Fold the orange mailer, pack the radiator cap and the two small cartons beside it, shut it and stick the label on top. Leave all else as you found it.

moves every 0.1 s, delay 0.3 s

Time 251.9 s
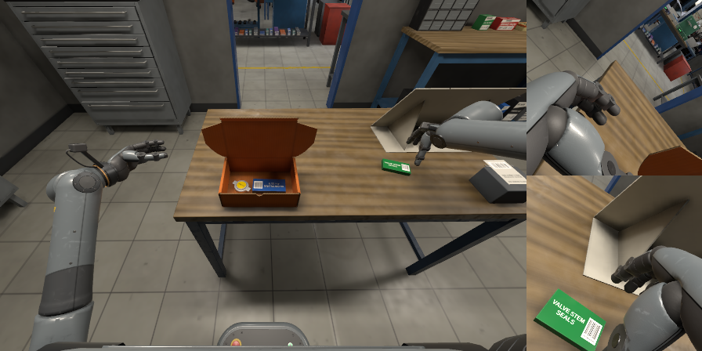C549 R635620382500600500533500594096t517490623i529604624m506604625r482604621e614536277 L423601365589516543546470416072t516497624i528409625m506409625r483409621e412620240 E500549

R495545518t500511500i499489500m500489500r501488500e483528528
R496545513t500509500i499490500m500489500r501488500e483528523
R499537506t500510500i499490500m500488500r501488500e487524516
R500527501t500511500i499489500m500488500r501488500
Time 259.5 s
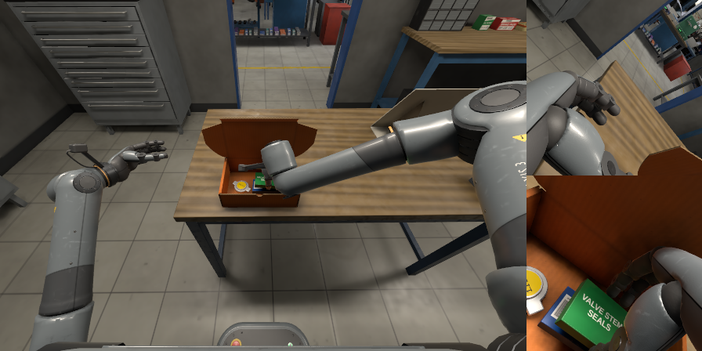C549 R505629363500600501501499600056t517509624i527582625m506581625r484581621e580542307 L423602365589516543546470416072t516497624i528409625m506409625r483409621e412620240 E500549

R519491496496511511500e523495486
R522498499495513512500
R522499499495512513500t500501500
R522499499496512513500
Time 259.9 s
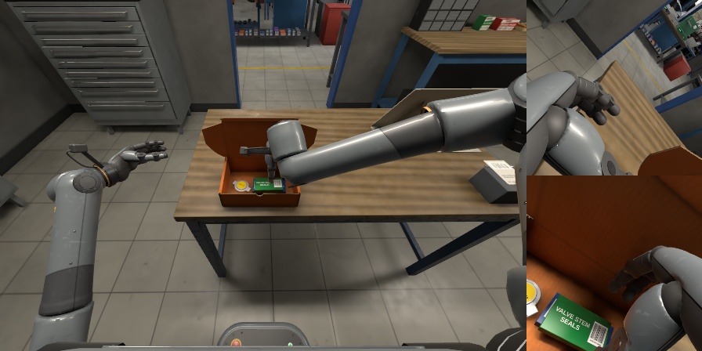C549 R508615358493600498508502600068t517504624i527589625m506589625r484589621e587532303 L423601365589515543546470416072t516497624i528409625m506409625r483409621e413620241 E500549

R522499498496513513500
R522499498495513513500
R521499498495512513500
R522498499496512512500
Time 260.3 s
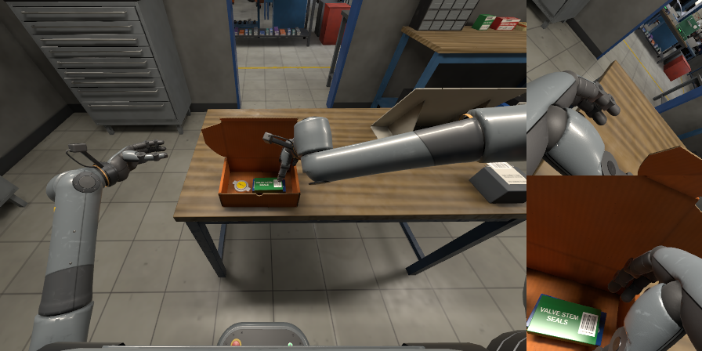C549 R516615358473596495525512596068t517504624i527589625m506589625r484589621e598534295 L423601365589516543546470416072t516497624i528409625m506409625r483409621e412620240 E500549

R522499498496512512500e517499480
R521499498495512513500
R521499498495513513500
R522500498495513513500
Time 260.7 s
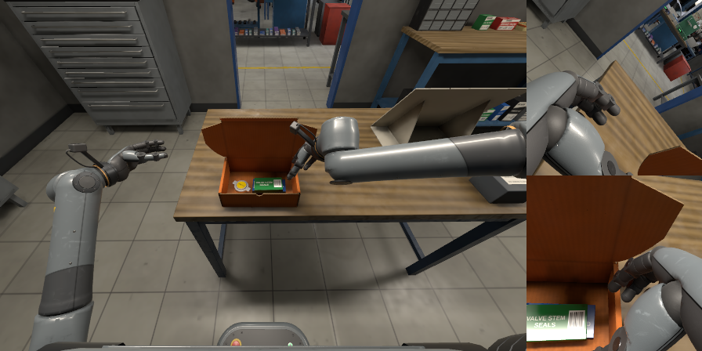C549 R524614357456590496538523590068t517504624i527589625m506589625r484589621e607536287 L423601365589516543546470416072t516497624i528409625m506409625r483409621e412620240 E500549

R522499498496512513500
R521499498496512513500
R521499497495512512500
R521499497496512512500
